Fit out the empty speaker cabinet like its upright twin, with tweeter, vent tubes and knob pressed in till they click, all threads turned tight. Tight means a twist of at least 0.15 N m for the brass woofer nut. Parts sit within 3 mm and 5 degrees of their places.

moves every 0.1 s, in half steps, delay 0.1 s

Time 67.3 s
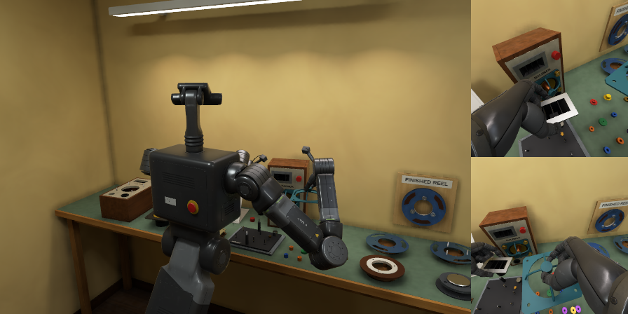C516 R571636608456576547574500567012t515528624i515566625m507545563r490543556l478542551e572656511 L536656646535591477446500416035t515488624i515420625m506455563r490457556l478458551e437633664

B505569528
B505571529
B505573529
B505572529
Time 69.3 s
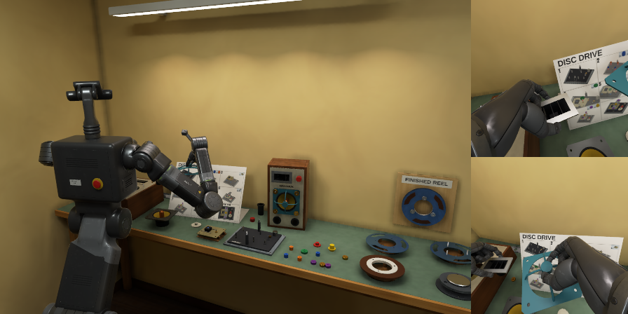C516 R438636702443577529546500589012t515528624i515566625m507545563r490543556l478542551e470656612 L391656725541591491479500402035t516488625i515421625m506455563r490457556l478458551e291633709

B501506502
hold
hold
hold
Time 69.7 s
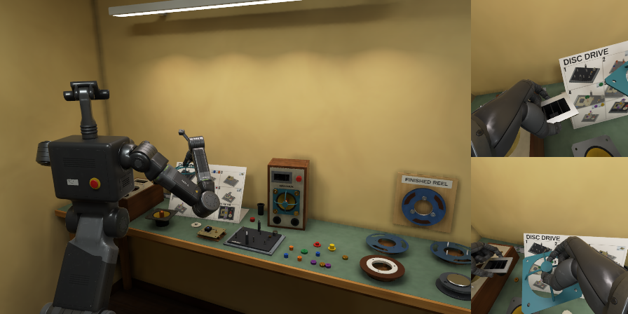C516 R435636703443577529545500589012t515528624i515566625m507545563r490543556l478542551e466656615 L388656726541591491479500402035t516488625i515421625m506455563r490457556l478458551e286633709

hold
hold
hold
hold
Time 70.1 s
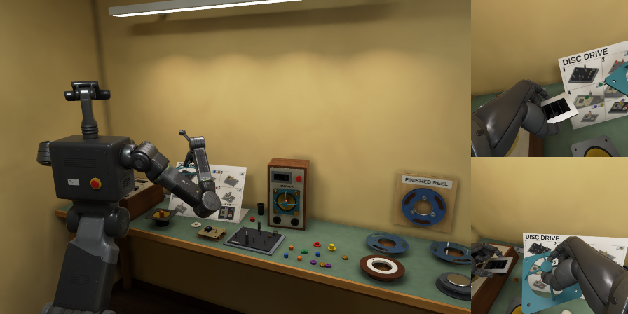C516 R435636703443577529545500589012t515528624i515566625m507545563r490543556l478542551e467656615 L388656726541591491479500402035t516488625i515421625m506455563r490457556l478458551e287633709

hold
Rt502511498 L482496521500502500500
L462496544500506500500t501478496
L449496558500506500500
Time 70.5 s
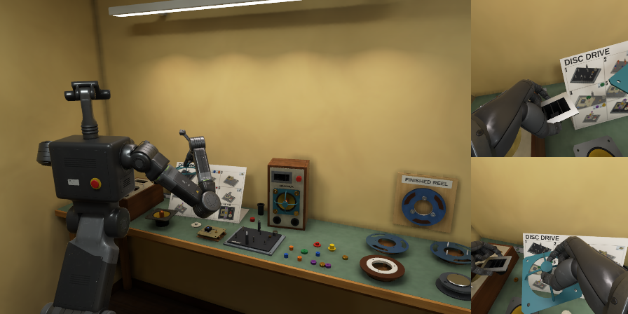C516 R436636703442576529545500589012t515528624i515566625m507545563r490543556l478542551e467656615 L386655729541591491478500402035t516488625i515421625m506455563r490457556l478458551e285633709

L449498558501506498500
L459498547501506498500
L471498532
L476496530500504500500
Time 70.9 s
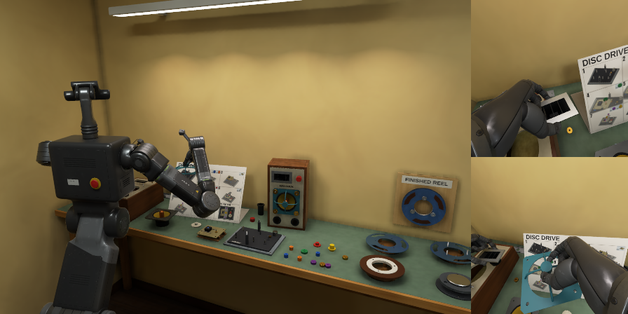C516 R435636703443577529545500589012t515528624i515566625m507545563r490543556l478542551e467656615 L377656740541591489474500404035t516487624i515420625m506455563r490457556l478458551e275631708

L471496536500504500500
L471498532500504500500
L472498528e482490497
L476498525501504498500e484488498
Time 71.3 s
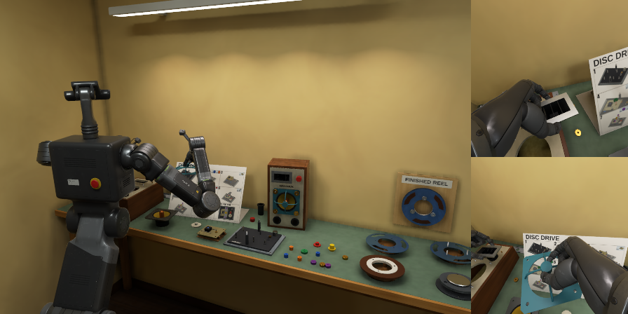C516 R435636703442576529545500589012t515528624i515566625m507545563r490543556l478542551e467656615 L372656747540591487471499404035t516487624i515420625m506455563r490457556l478458551e271630707

L475498527
L472498530500504500500
L470498534500504500500
L462500545500506500500
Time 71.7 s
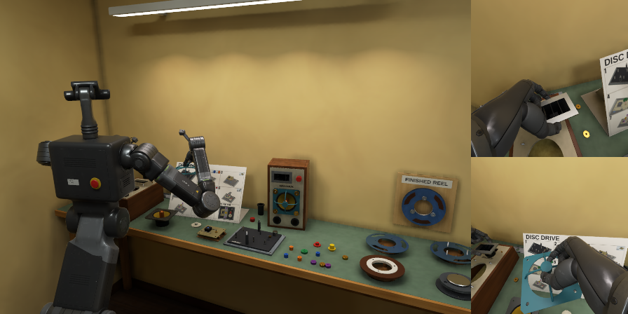C516 R435636703443577529545500589012t515528624i515566625m507545563r490543556l478542551e466656615 L367656753540591486468500405035t516487624i515420625m506455563r490457556l478458551e268628706

L453506557500506500500
L446514565500508500500
L446524565501508498500
L459532547501506498500
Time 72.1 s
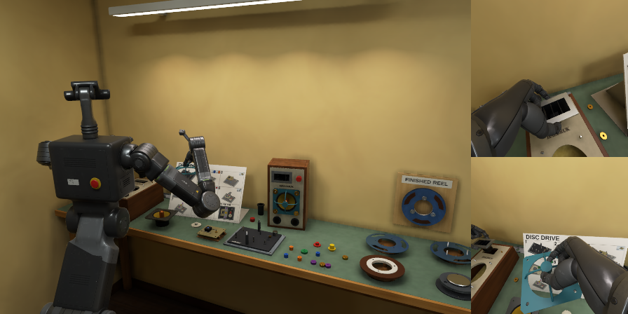C516 R435636703443577529545500589012t515528624i515566625m507545563r490543556l478542551e466656615 L356660767539591484463499407035t516487624i515420625m506455563r490457556l478458551e265627705

L479534522t500478497
L492522504
Rt500511497
L498496499
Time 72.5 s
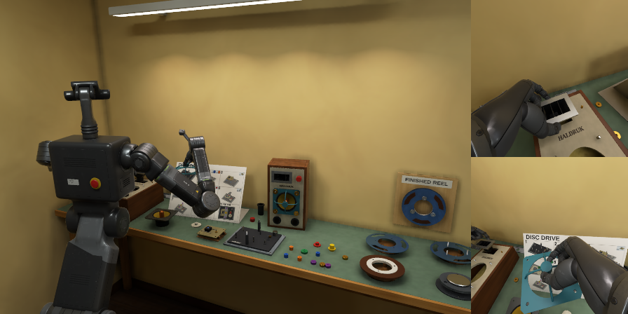C516 R435636703443577529545500589012t515528624i515566625m507545563r490543556l478542551e466656615 L353665770539590483461500408035t514488624i515420625m506455563r490457556l478458551e265629705

hold
hold
L499504497499498502500
L501510496499496502500
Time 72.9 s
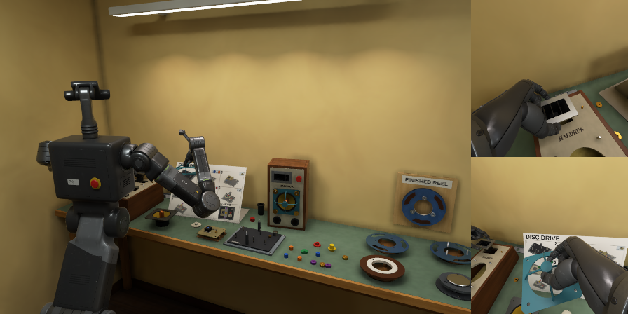C516 R435636703443577529545500589012t515528624i515566625m507545563r490543556l478542551e466656615 L353665771539590483462500408035t514488624i515420625m506455563r490457556l478458551e265629705

L501516496
L499518497t503478497
L496526499
L499532497
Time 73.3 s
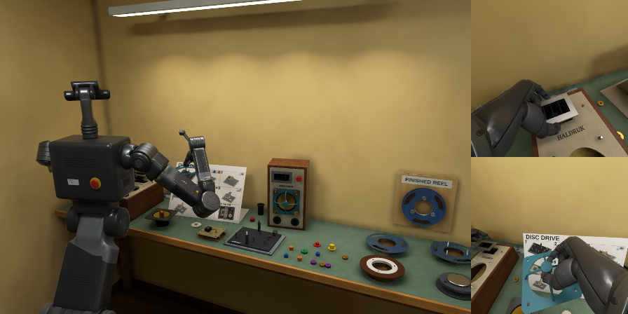C516 R435636703443577529545500589012t515528624i515566625m507545563r490543556l478542551e466656615 L353670770539591484463499407035t515488624i515420625m506455563r490457556l478458551e265631704

L499530497
L499524497e501506498
L499520497e499504497
L499516497e501504498
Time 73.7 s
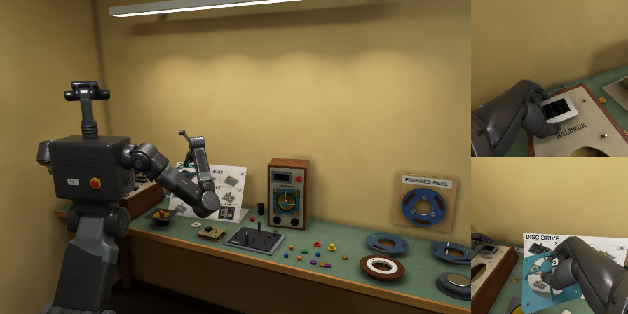C516 R435636703443577529545500589012t515528624i515566625m507545563r490543556l478542551e467656615 L353676770539591484463499407035t515488624i515420625m506455563r490457556l478458551e266633703

L499508497
hold
hold
Lt501489499i501510499
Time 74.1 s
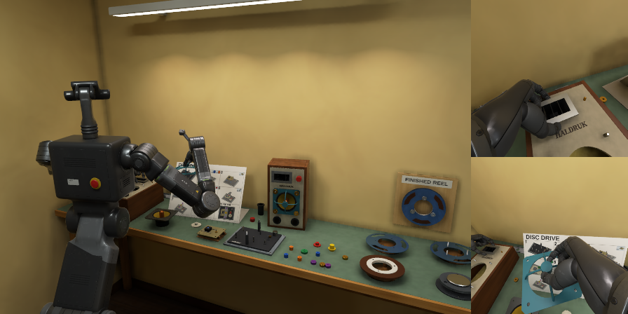C516 R435636703443577529545500589012t515528624i515566625m507545563r490543556l478542551e467656615 L353678770539591484463499407035t515488624i515421625m506455563r490457556l478458551e266633703

Lt500501500i500501500
Li500499500
Lt500501500i500498500
Lt500501500i500497500
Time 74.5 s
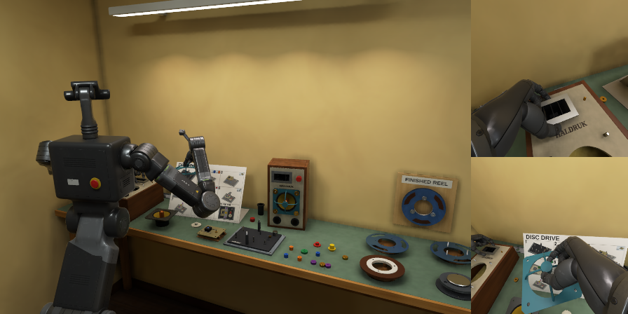C516 R435636703443577529545500589012t515528624i515566625m507545563r490543556l478542551e466656615 L353678770539591484463499407038t515490624i515419625m506455563r490457556l478458551e266633703

Lt500502500i500497500
Lt501506500i500492500m500501504r500502504l500501503
Lt501505500i500492500m500501507r500501503
Lt500503500i499493500m500501509r500502507l501502506
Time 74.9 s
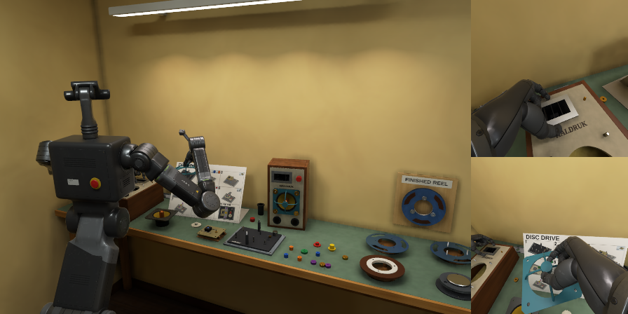C516 R435636703443577529545500589012t515528624i515566625m507545563r490543556l478542551e466656615 L353678770539591484463499407044t515493625i515414625m506456565r490458558l478459552e266633703

Li500498500r500500504l500501503
Li500501500m500500504r500500504l500500503
Lm500500502r500500502l500500502
L500496500r500500502
Li500501500m500500501
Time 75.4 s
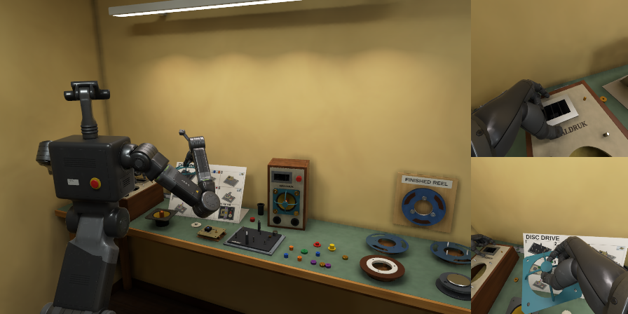C516 R435636703443577529545500589012t515528624i515566625m507545563r490543556l478542551e466656615 L353678770539591484463499407047t515495624i515411625m506457573r490459564l478460558e266633703

L498484499r500501501l500500501
L494462498r500501501
L494446500
L493446502r500500501
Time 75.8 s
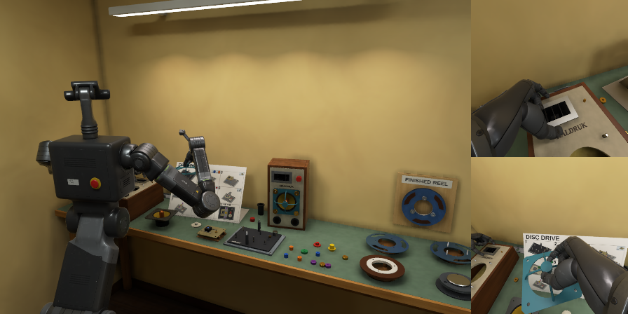C516 R435636703443577529545500589012t515528624i515566625m507545563r490543556l478542551e467656615 L353673770539591484463499407046t515495624i515411625m506457574r490459565l478460559e265631704

L493462502r500500501l501501501
L494480498
hold
hold
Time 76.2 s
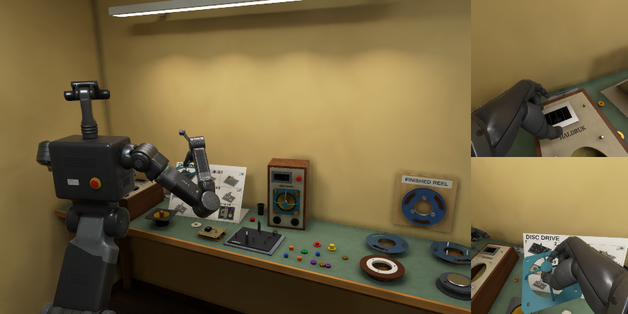C516 R435636703443577529545500589012t515528624i515566625m507545563r490543556l478542551e466656615 L352666771539591484463499407046t515495624i515411625m506457574r490460566l479461560e264629704

L498498499
Li500499500m500500501
Lt500504501i502495501m499499512
Lt500510500i505489500m499490532
Lt500514499i506489500m499462547
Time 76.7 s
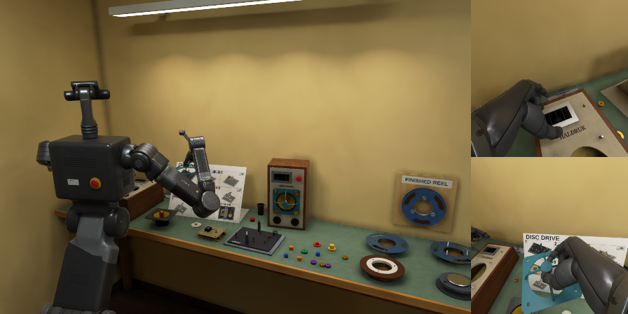C516 R435636703443577529545500589012t515528624i515566625m507545563r490543556l478542551e466656615 L352666771539591484463499407054t515500625i517406626m505456588r490460566l479461560e264629704

Lt500513498i507488498m501440538
Lm501453518
Lm501471502
Lm501489499
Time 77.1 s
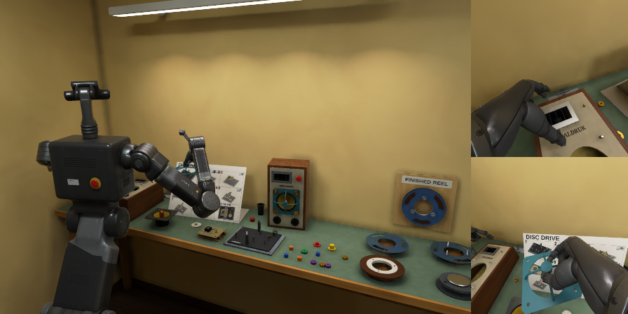C516 R435636703443577529545500589012t515528624i515566625m507545563r490543556l478542551e466656615 L352666771539591484463499407096t515512623i524394624m506402626r490460566l479461560e264629704

hold
hold
Lm500499500
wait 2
L512498474501496498500t500494501i500504501m500502500
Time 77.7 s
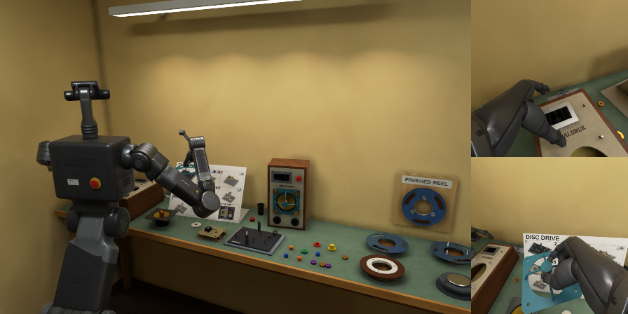C516 R435636703443577529545500589012t515528624i515566625m507545563r490543556l478542551e466656615 L352666771539591484463499407096t515512623i524394624m507394625r490460566l479461560e264629704

L524498447501494498500t500491501i500508501m500505500
L532498426501492498500t500492501m500505500
L535498419501492498500t500493500i500506500m500505500
L537498418499492497500i500505500m500505500
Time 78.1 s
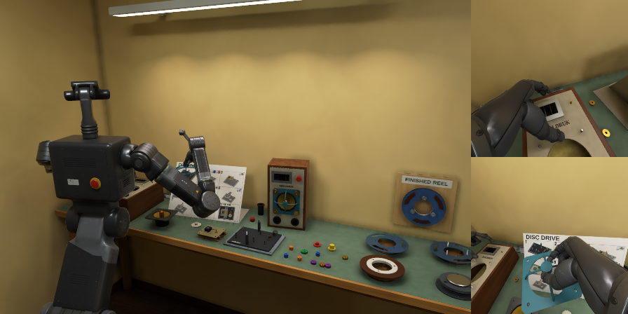C516 R435636703443577529545500589012t515528624i515566625m507545563r490543556l478542551e466656615 L357666760541590486468500405089t515504624i524402625m507398625r490460566l479461560e262631703

L536498422499490497500t500495500i500506500m500505500e502514494
L535498423499490497500m500505500e508514496
L533500429499492497500t500497500i500504500m500505500e511518498
L525500445i500502500m500505500
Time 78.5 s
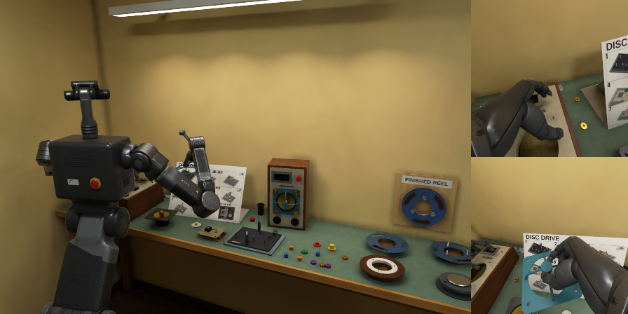C516 R435636703443576529545500589012t515528624i515566625m507545563r490543556l478542551e466656615 L366666742543589489475500403076t515498624i524409625m506405625r490460566l479461560e263635701

L518498458498496499500t500496500i500502500m500501500
L517498461499496497500t500489500i500505500m500504500r500500498l500500498
L521500455501496498500t500496500i500504500m500505500r499500500l500499500
L525502443501494498500l500500501
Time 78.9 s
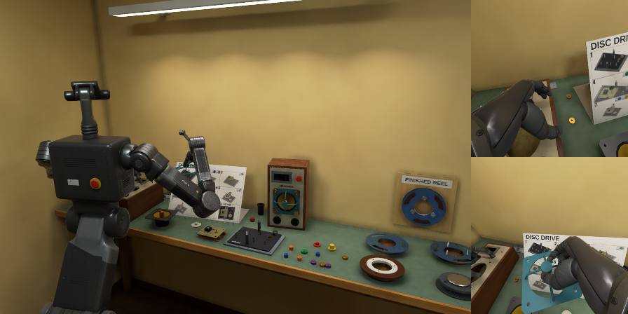C516 R435636703442576529545500589012t515528624i515566625m507545563r490543556l478542551e467656615 L370666734545589490478500403066t515491624i524412625m506409625r490460565l479461559e265638701

L530504432499492497500t500498500i500502500m500501500r500500501l500500501
L534506427499492497500t501490500i500505500m500503500r500500499l500500499
L535510423501492498500t500495500i500505500m500505500r501500500l501500500e546530496
L535514423501490498500i500504500e551532494
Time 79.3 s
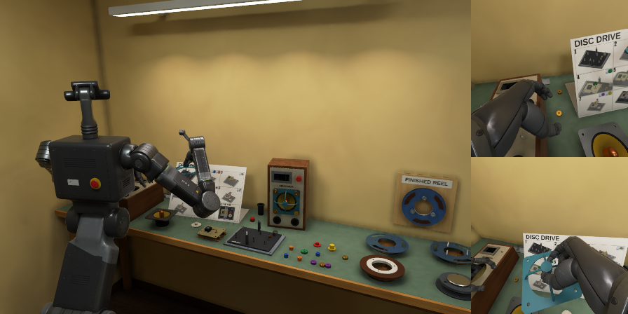C516 R435636703443577529545500589012t515528624i515566625m507545563r490543556l478542551e467656615 L377668720547588492483500401057t515486624i524417625m506413625r490460566l478461559e272644700

L535520423499490497500t500499500i500505500m500505500r500500501l500500501e554538488
L534528427499492497500m500505500
L531534428499492497500t500496500i500505500m500505500
L529540434499490497500m500505500
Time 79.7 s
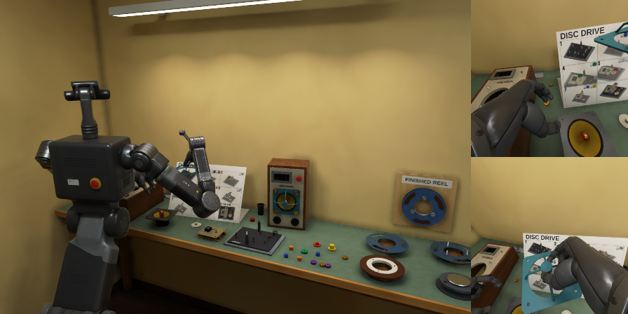C516 R435636703442576529545500589012t515528624i515566625m507545563r490543556l478542551e467656615 L386674703549587496491500400048t515484624i524422625m506420625r490460566l478461560e285654696

L528546438499490497500t500496500i500504500m500505500
L521542448t500497500m500505500e536532473
L517532459500496500500t500496500i500503500m500502500r500500499l501500499e527522480
L508518478500496500500t500499500i500501500m500502500e518512487
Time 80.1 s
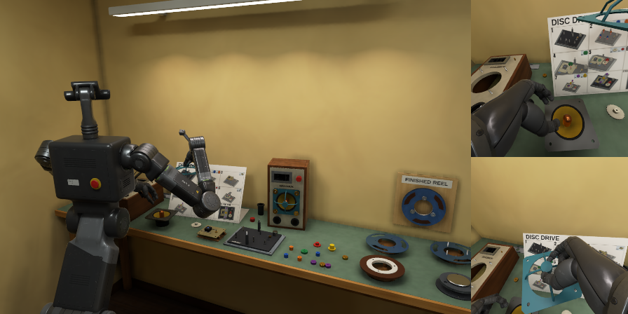C516 R435636703443576529545500589012t515528624i515566625m507545563r490543556l478542551e467656615 L391682692550587498496500400040t515481624i524426625m506426625r490460566l478461560e292661691

Lt500496500i500502500m500502500
Lt500501500i500499500m500501500
Lt500501500r500500501
Li500499500
hold
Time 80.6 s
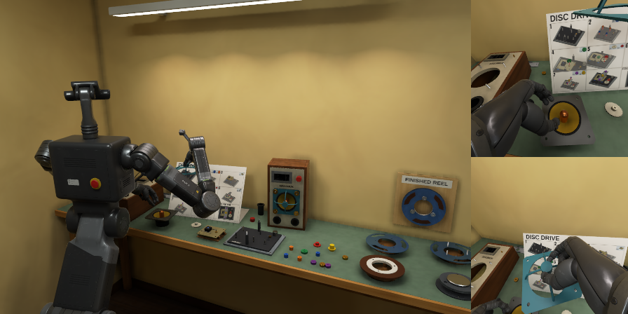C516 R435636703443577529545500589012t515528624i515566625m507545563r490543556l478542551e467656615 L392683690550587498497500400038t515480624i524426625m506427625r490460566l479461559e294662689

L499500502
hold
hold
L497498501
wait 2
L507518498
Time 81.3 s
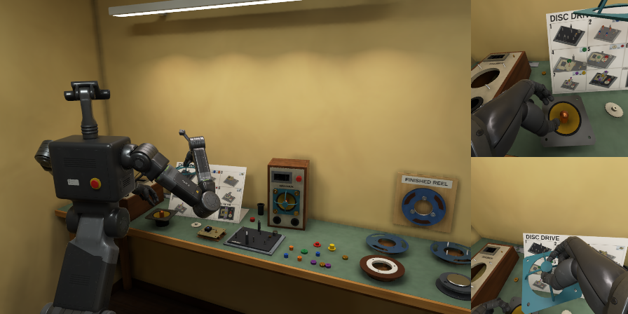C516 R435636703442576529545500589012t515528624i515566625m507545563r490543556l478542551e467656615 L392683691550587498497500400038t515480624i524426625m506427625r490460566l479461559e294662689

L517538496500502500500
L523548496
L520546497501502498500
L518540498e512508492
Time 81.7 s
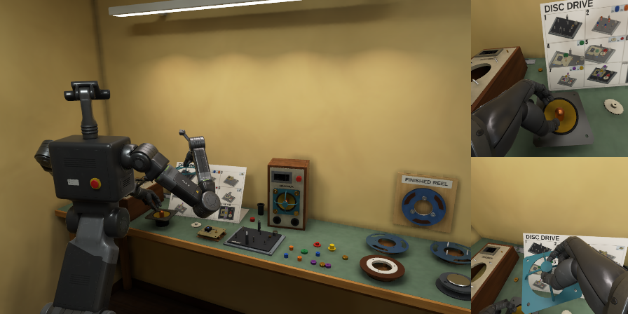C516 R435636703442576529545500589012t515528624i515566625m507545563r490543556l478542551e467656615 L396693690550587498496500400038t515480624i524426625m506427625r490460566l479461559e295665686

L515530499e512504496
L513522500
L509516499
L503508499
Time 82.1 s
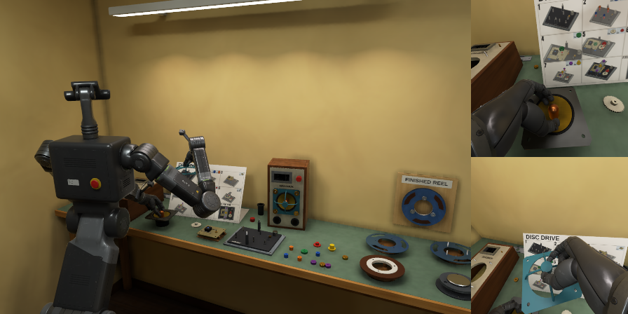C516 R435636703443576529545500589012t515528624i515566625m507545563r490543556l478542551e467656615 L399698690550586498496500400038t515480624i524426625m506427625r490460566l479461559e297666685

L500502500
hold
Lt500495500i500505500m500505500
Lt500489500i500511500m500510500
Lt500488500i500512500m500511500
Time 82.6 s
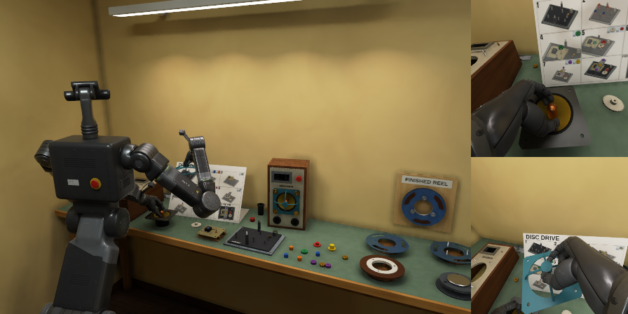C516 R435636703443576529545500589012t515528624i515566625m507545563r490543556l478542551e467656615 L400699690550586498496500400036t515479624i524427625m506428625r490460566l479461559e298666685

Lt500490500i500510500m500507500
Lt500496499i499501499m500501499r500500499
Lt501487495i499504498m500505497r500500497l500500498
Lt502478491i498508496m499509495
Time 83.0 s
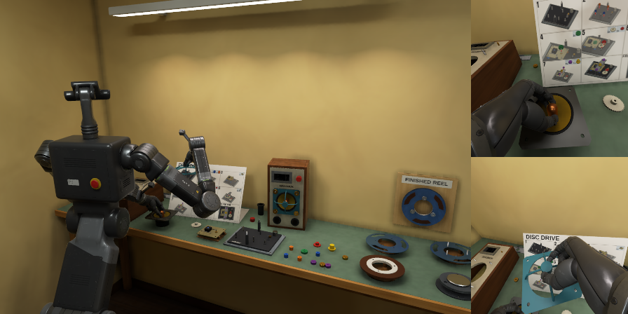C516 R435636703443576529545500589012t515528624i515566625m507545563r490543556l478542551e467656615 L400699690550586498496500400020t515471625i524437626m506437626r490460566l479461559e298666685

Lt502477491i499510496r500500497l501500497
Lt502477492i498512497m499512496r500500497
Li498512497r500500497l501500498
Lr500500497l500500498
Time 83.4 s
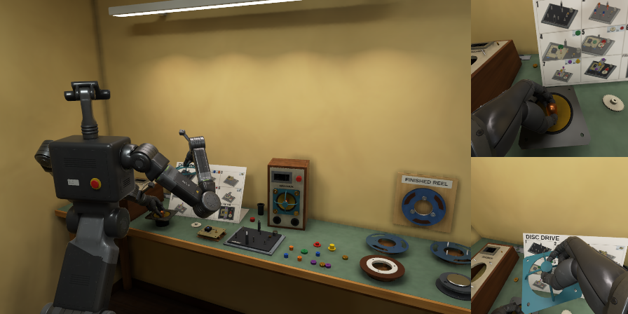C516 R435636703442576529545500589012t515528624i515566625m507545563r490543556l478542551e467656615 L400699690550586498496500400017t515470624i523437625m506437624r490460562l479461556e298666685

Lr500500497l500500498
hold
L497484501t503476491r500499497l500499498
L497462503
L493434506e507482522
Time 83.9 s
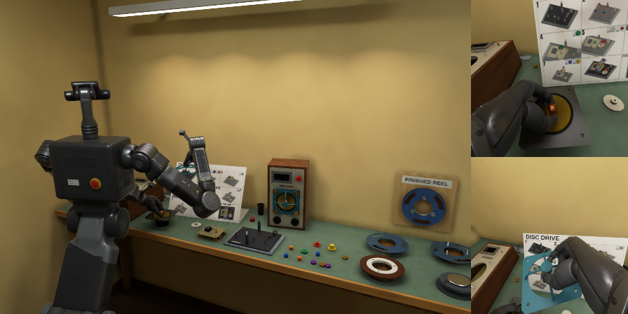C516 R435636703442576529545500589012t515528624i515566625m507545563r490543556l478542551e467656615 L399698690550587498496500400017t514470624i523438625m506438625r491460559l479460553e298666685

L482410513i499511496m500511495r499499499l500499499e501472532
L473398522500502500500e495466537
L468396529500504500500e490464539
Rt502511497 L464394534t503477492r500499499l500499499e487460540
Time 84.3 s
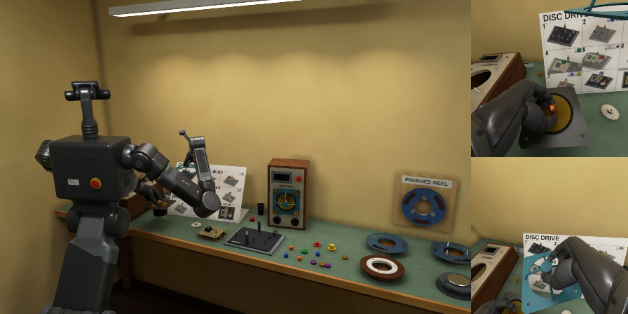C516 R435636703442576529545500589012t515528624i515566625m507545563r490543556l478542551e467656615 L397682692550587498495500400017t514470624i524438625m506437625r490459557l478459552e297661690

L460396534500504500500e485456539
L455402541e475456538
L446412548500502500500e460456534
L436428557500502500500e438456528
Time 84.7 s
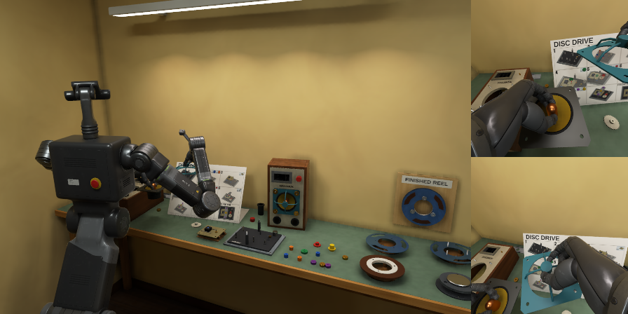C516 R435636703442576529545500589012t515528624i515566625m507545563r490543556l478542551e467656615 L389662700550587496493500400017t514470624i524438625m506437625r490458556l478458551e293653698

L427448564500504500500e418464514
L420468572e399470501
L417486574501502498500e396472487
L416496575501502498500e396474476
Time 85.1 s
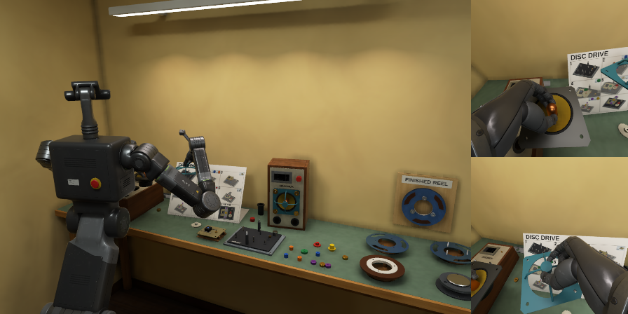C516 R435636703442576529545500589012t515528624i515566625m507545563r490543556l478542551e467656615 L374651713550587495490500400017t514470624i524438625m506437625r490458556l478458551e277645701

L420506572500504500500e403476468
L419514574e411476465
L423524569501502498500e422480462
L434534557501502498500e439490462
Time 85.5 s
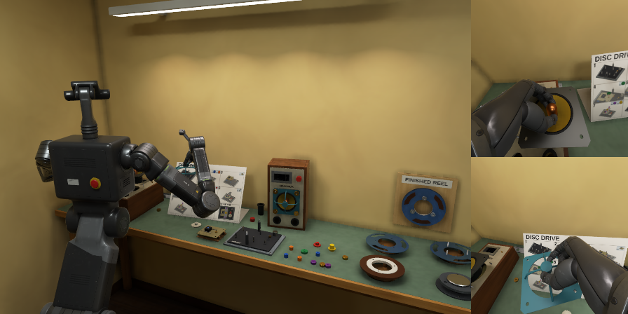C516 R435636703443576529545500589012t515528624i515566625m507545563r490543556l478542551e466656615 L357653729550587494488500401017t514470624i524438625m506437625r490458556l478458551e257639695

L454542538e463498469
L476548519e481508478
L492554505t505477492r500499499e492516482
L500550500e499518485
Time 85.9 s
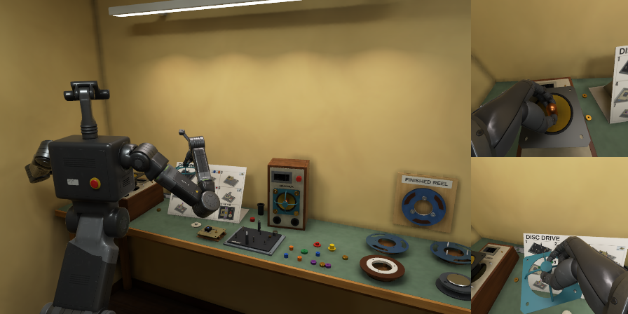C516 R435636703443577529545500589012t515528624i515566625m507545563r490543556l478542551e467656615 L347662739550586493487500401017t514470624i524438625m506437625r490458556l478458551e247639688

L501544498e500516487
L499530497
L499514497
hold
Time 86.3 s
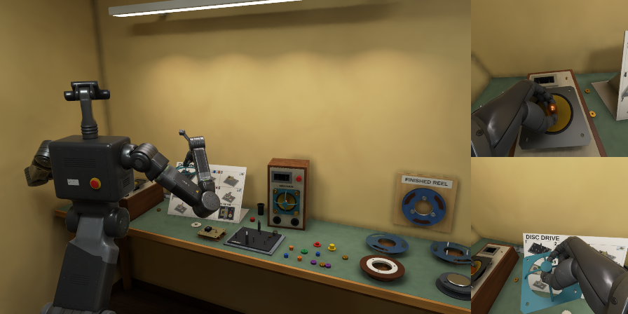C516 R435636703443577529545500589012t515528624i515566625m507545563r490543556l478542551e467656615 L347673739550586494487500401017t515470624i524438625m506438625r490457555l478458551e247643685

hold
hold
Rt500511497
hold
L500492496
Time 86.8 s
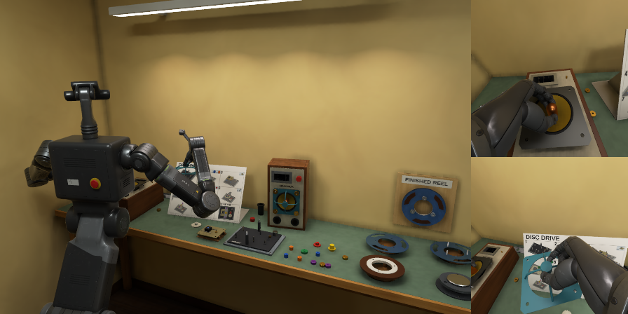C516 R435636703443577529545500589012t515528624i515566625m507545563r490543556l478542551e467656615 L347673739550586494487500401017t515470624i524438625m506438625r490457555l478458551e247643685

hold
hold
hold
L496500499501500503500
